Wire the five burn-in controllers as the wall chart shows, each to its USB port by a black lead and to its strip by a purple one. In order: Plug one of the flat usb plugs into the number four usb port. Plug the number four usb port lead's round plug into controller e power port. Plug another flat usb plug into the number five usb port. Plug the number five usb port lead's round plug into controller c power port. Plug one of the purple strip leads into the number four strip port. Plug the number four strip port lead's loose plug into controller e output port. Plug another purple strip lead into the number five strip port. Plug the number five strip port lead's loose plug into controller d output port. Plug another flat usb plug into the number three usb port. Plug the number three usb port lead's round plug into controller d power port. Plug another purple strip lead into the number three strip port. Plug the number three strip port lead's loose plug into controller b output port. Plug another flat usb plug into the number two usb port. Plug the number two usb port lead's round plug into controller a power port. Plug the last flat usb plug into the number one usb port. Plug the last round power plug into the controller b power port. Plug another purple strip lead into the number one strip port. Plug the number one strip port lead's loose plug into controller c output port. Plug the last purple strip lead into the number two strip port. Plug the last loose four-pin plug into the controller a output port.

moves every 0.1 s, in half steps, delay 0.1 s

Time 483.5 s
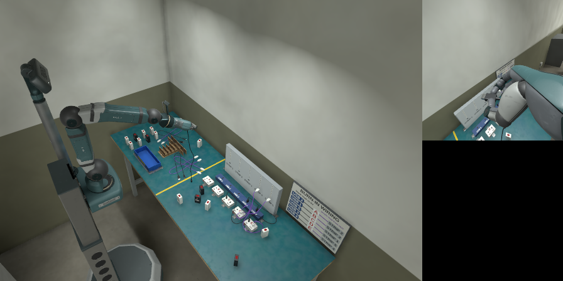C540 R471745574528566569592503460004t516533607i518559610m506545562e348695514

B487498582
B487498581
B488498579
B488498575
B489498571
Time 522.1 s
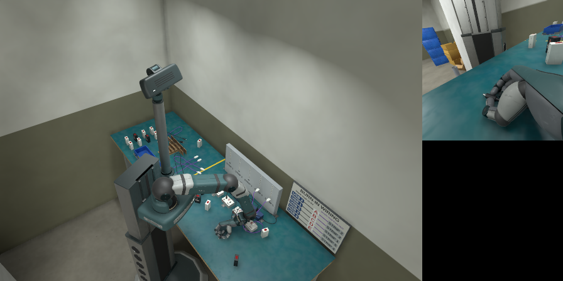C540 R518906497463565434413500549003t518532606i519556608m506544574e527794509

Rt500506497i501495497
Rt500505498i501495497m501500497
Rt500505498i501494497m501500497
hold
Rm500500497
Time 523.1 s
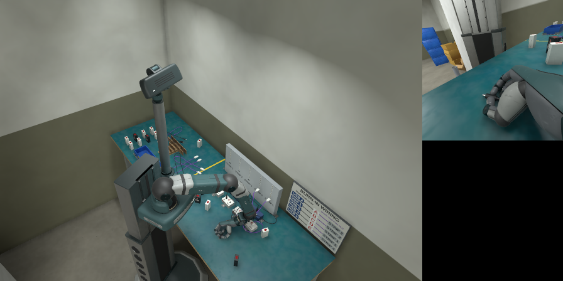C540 R518906497463565434413500549001t518535606i519556608m506546569e527794509

R500498500
R500490500t500506498m500500497
R500482500t500505498i501494497m500500497
R500476500t500503499i501496498
R500472500m500499499
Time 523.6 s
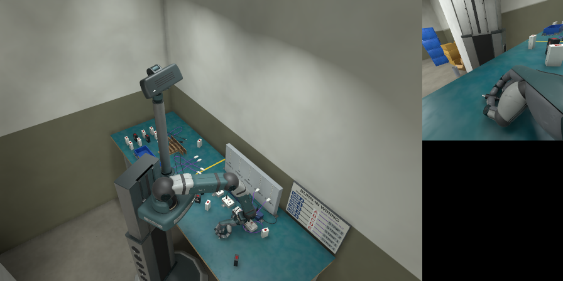C540 R518902497463565433413500549001t518535606i519555609m506546565e528791510

R500472500m500498500
R500482500m500498501
hold
R500498500
hold
Rm500500501
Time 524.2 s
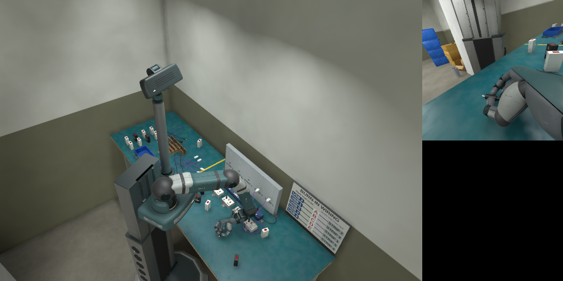C540 R518898497463564433413500549000t518535606i519555609m506544566e528787510

R500492500500500498500t501507497i501492495
R500480500501500492500t501512494i502488492
R498462500505500485500t502513493i503486491m500501498
R496446497508500479500t502514493
R496430497509500471500t502515492i502485490m500501497
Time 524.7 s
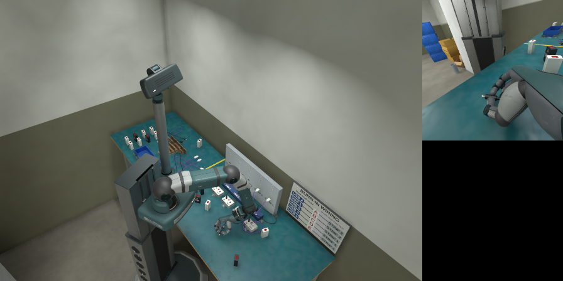C540 R518891498470570435413508549000t517535606i519555609m506545565e528773510

R498422498509500467500t503518490i504483488
R500424502508502465500t503520487i504480485
R503434505506504466500t504523485i505478483
R511450510504508466500t504525483i506476480
R516462515502510466500t505527480i507475477
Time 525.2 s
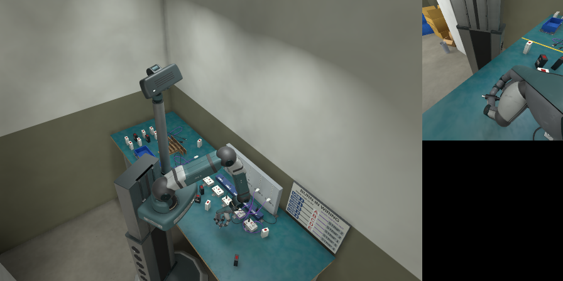C540 R520874499492580440421531552000t517535606i519555609m506545563e520742508

R519472517501512468500t504526481i506475478m500500499
R521476520501514468500t504523485i505478482
R523478522502516466500t503519488i504481485m500501497
R521478522504516466500t503515491i504484489
R521478522505516468500t503513492i503486490m500500499
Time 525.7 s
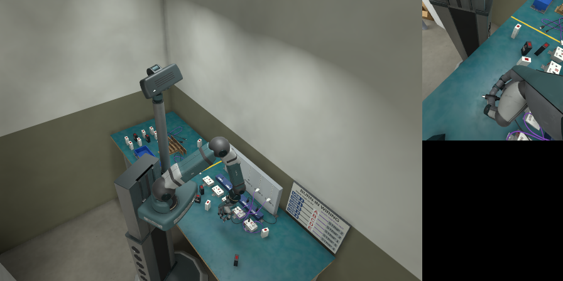C540 R526868505509580441441552562000t517535606i519555609m506546561e511729509

R521480522507516469500m500500501
R521480522509516467500
R520478524509516467500
R520478526511518469500
R520478526513518470500
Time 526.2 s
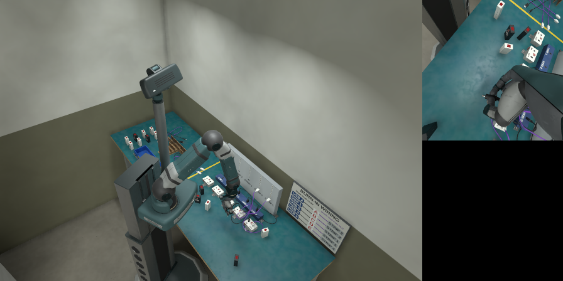C540 R532862511523580444468560573000t518535606i518555609m506546561e503720509

R520478524515516470500
R520478524515516472500
R518480523517518472500
R521480522519518473500
R521480522519518473500m500499501
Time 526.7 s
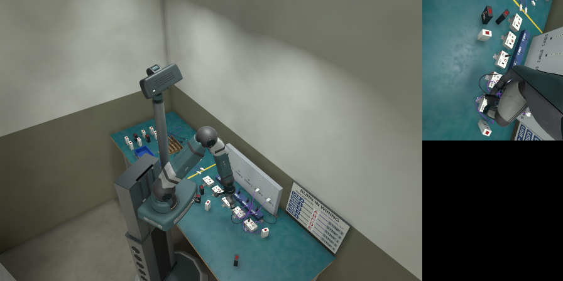C540 R538857517535579451496554584000t518535606i518555609m506546561e497715508

R521480522520518475500
R521480522520516475500t502515492i503485489
R521480522522516475500t502513493i503486490
R518480523522516475500t502515492i503485489
R518480523524514476500
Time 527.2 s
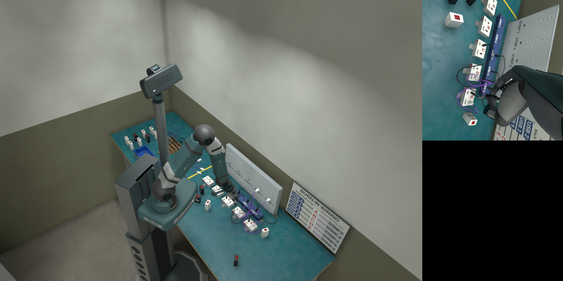C540 R544851523546579459521535591000t517535606i519555609m506545562e495713508

R518480523524514476500t502513493i502486490
R520480524526514476500t503515492i503485489
R518484525526512478500t503518490i503482487
R517490529524508480500t503520487i504480484
R516504541521502485500t503523485i505478482
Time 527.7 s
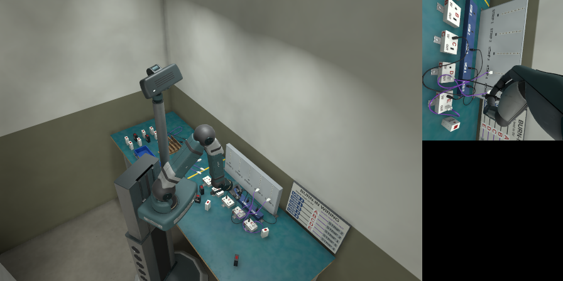C540 R549847530557577470535511593000t518535606i519555609m506545562e495714510

R512522553516496488500t504525483i506476480
R505546558509492493500t503523485i505478482
R497566556505490497500t504525483i506476480
R491584541502490498500t504522485i506478482
R490594525500494500500t504525482i506476479
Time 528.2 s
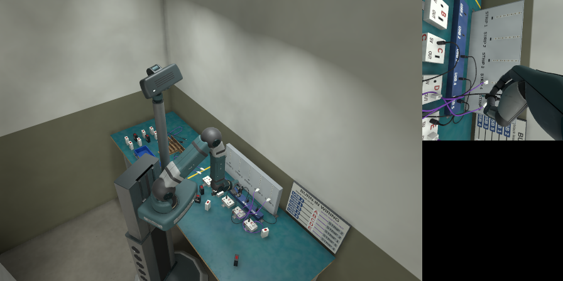C540 R551857543563575480531499595000t517535607i519555609m506545562e503726519

R490596511500496500500t505527480i507475477
R489592502
R490582498
R494570499
R496556499t504524483i506476480
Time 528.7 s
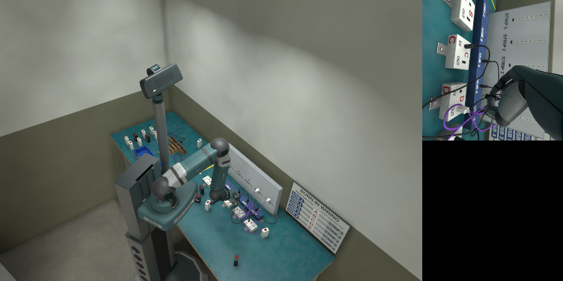C540 R549883545564575481529499596000t517536607i518555609m506545562e515753529

R498542500t503521486i505479483m500501498
R498528502t503517490i504482487
R500518502t502513493i503486490
Rm500500501
R500502500
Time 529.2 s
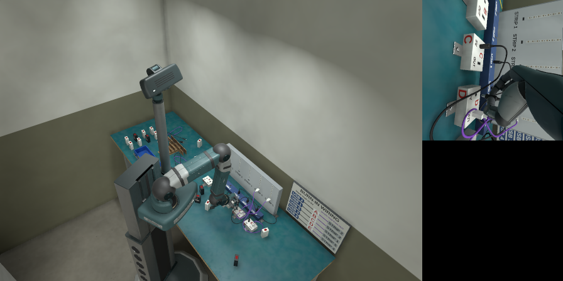C540 R549890545564575482529499596000t517535607i519555609m506546561e517760530

hold
hold
R498500498502498490500
R498502498505496481500
R496504497506494477500t502515492i503485489m500499501
R498502500506494477500t503514492i503486490
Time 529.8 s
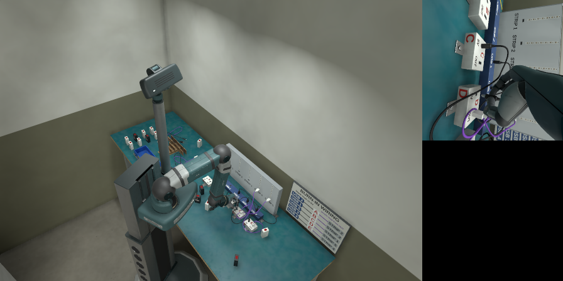C540 R549890545570569484527494596000t517535607i519555609m506546562e518766531

R498500500505496485500t503516491i504484488
Rt503515491i504485489
R500500500500500498500t502514492i503486490
hold
R500502500
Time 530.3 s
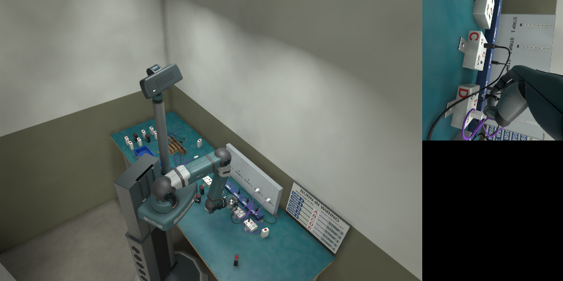C540 R549890545577563487524490597000t518535606i518555609m506545563e518770531

R500504498
R500506500498500502500
R500510500496498501500
R500512500496498501500
R500510500
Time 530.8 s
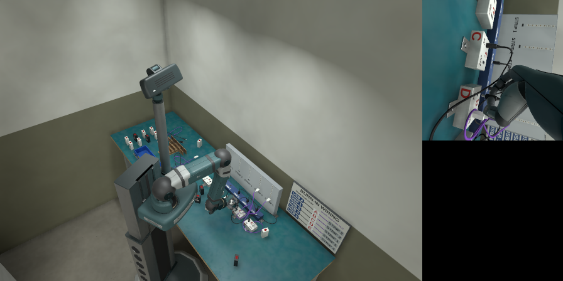C540 R549892545577563487523492597000t518535606i519555609m506545563e518771531

R500508500
R500506500
R498506500
R498508498
R498510498t502516491i503484489
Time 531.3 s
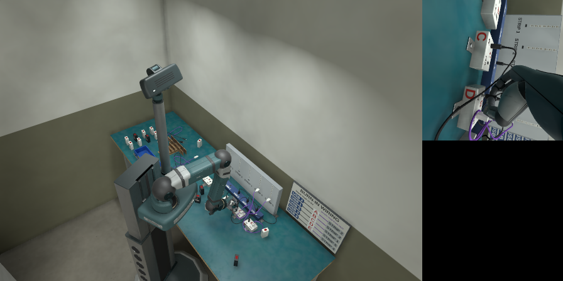C540 R549894545576563487523492597000t517535606i519555609m506545563e518773532

R500508498t503518490i504482487
R500508498t503521487i504479484
Rt504523485i505477482
Rt505525483i506475480
Rt505527480i506474476
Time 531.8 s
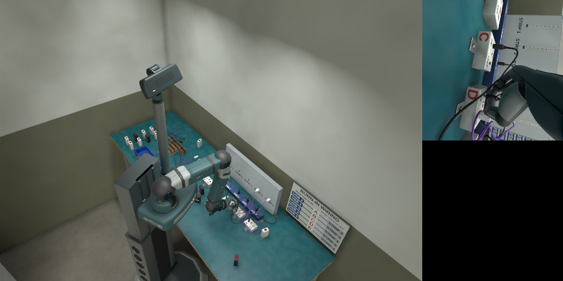C540 R549895545577563487523492597000t517535606i519555609m506545563e518773532

hold
Ri507473476
R500508498t505527480
R500510498
R501512496
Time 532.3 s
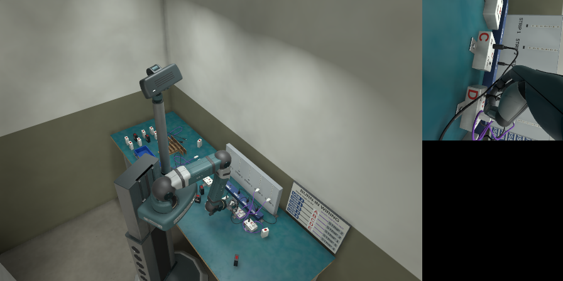C540 R549895545577563487523492597000t516536606i518556610m506545563e518774532

R499516496
R499518496
R499520496
R499518496
R499520496
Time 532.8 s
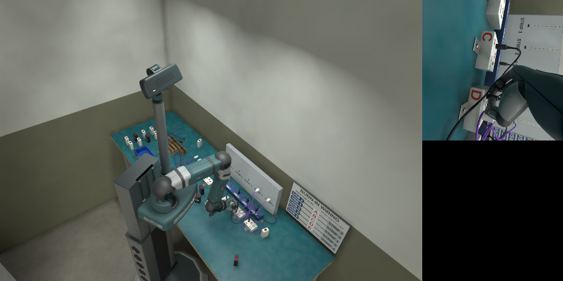C540 R549896545577563487524492597000t516537606i518556610m506545563e518776532

hold
R499518496498500502500
R499512496
R499508496
R501504496
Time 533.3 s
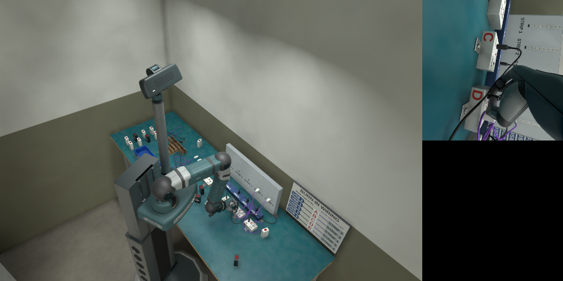C540 R549897544577563487524492597000t514537605i518556610m506545563e518776531

R501502496
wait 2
R498504498
R498508498
R499510496
R499514496
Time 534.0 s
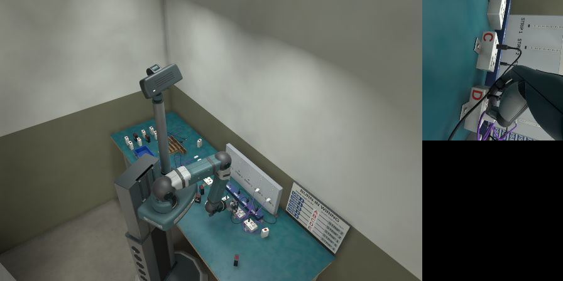C540 R549897544577563487523492597000t514537605i518556610m506545563e518776532

R499518496
R499520496
hold
hold
R501514496
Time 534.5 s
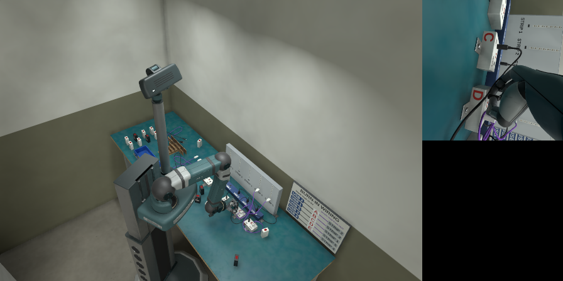C540 R549897544577562487524491597000t513538605i518557610m506545563e518777532

R501510496
R499506496
R499504496
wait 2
Rt507523485i506474478m500500501
Rt505510494i503488489m500499505
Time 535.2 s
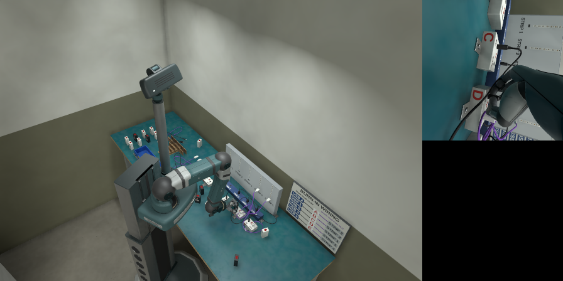C540 R549897544577563486524492597000t514537605i518557610m506545563e518776531

Rt503494501i499506496m500498508
Rt502489500i498513497m500500506
Rt502485503i498515499m500500504
Rt501489503m500500502
Rt501495501i500503500m500500504
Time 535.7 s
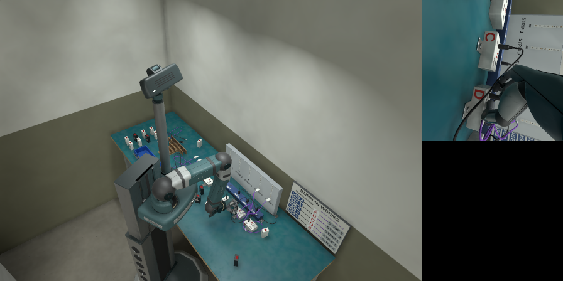C540 R549897544576563486524493597018t516525607i517571607m506543571e519776531

Ri500499500
hold
R500500500
R496496501m500500501
R489490502500498500500
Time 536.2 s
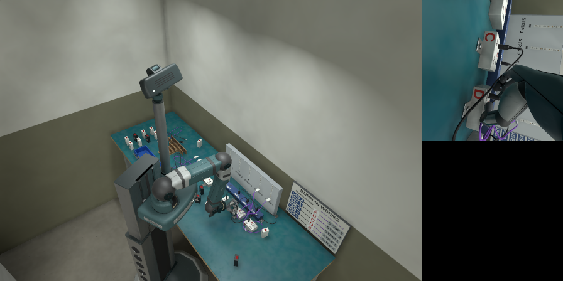C540 R548897544576563486523493597019t517523606i517570607m506544574e518776531

R483486503
R477482504500496500500
R475480504500496500500
R477482502500496500500
R486482502
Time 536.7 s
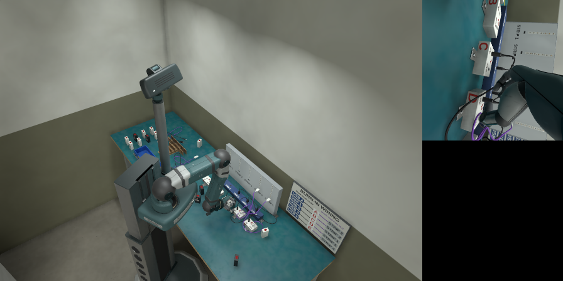C540 R543892545577563489520493598019t517523606i517570607m506543574e517772534

R497480504
R507470505
R515454509
R520436511
R530422517
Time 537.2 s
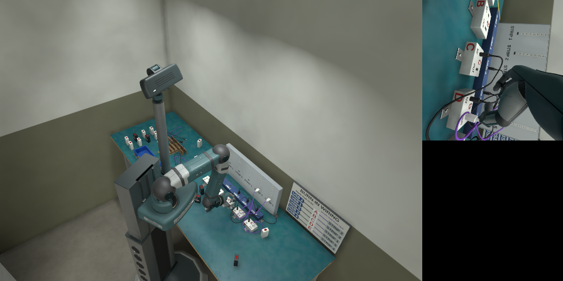C540 R545882547577563489520493598019t517523606i517570607m506543574e515761533

R533414520
R531412519
R526408516
R518408511
R513412506
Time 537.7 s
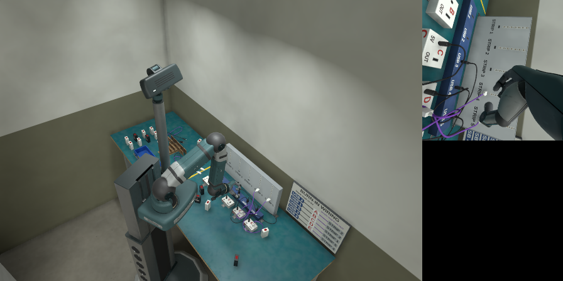C540 R552859551577563489520493598019t517523606i517570607m506543574e507736527

R510422504
R508440501
R506460501
R504478501
hold
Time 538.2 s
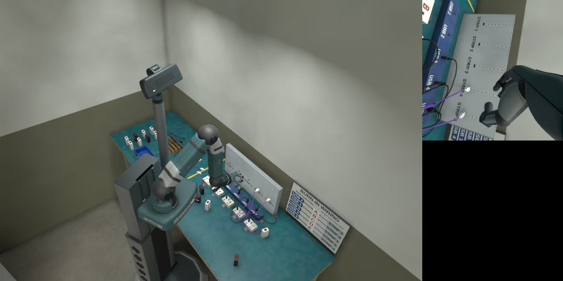C540 R554845552577563489520493598019t517523606i517570607m506543574e499723522

hold
R500500500
hold
R500500498498500500500
R503498496496498501500
R505498493489498502500
R506496487481494505500
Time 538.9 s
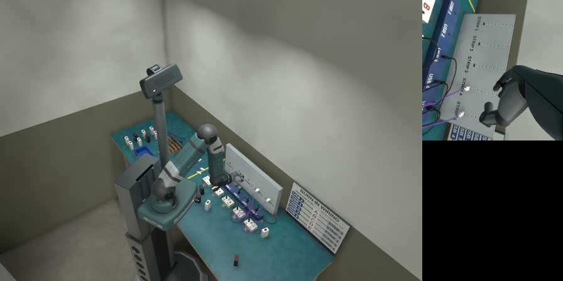C540 R554845552576563488520496598019t517523606i517570607m506543574e499723521

R509494481473492506500
R510494477468490509500
R510494473468488511500
R510492473468488511500
R512492474468486511500
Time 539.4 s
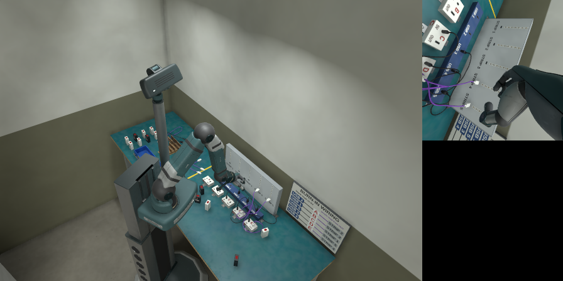C540 R557843545573564477509525596019t517523606i517570607m506543574e494716516

R512492474467486513500
R511494471469484513500
R511494471471484515500
R511492471471482515500
R511492469473482516500
